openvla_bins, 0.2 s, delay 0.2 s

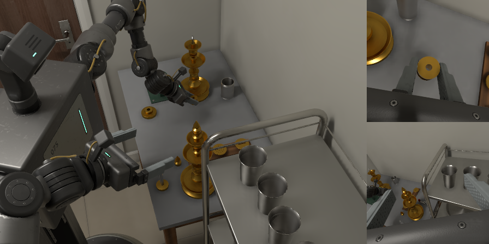R -72 54 873, 70 -26 66, 69 48 -54, 110. L 41 -93 1733, 67 27 69, 38 67 -63, 31. Base. Camera 2112, -5 -67 -74

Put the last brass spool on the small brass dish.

128 128 128 128 128 128 255 131 95 112 128 125 124 0 128 128 128
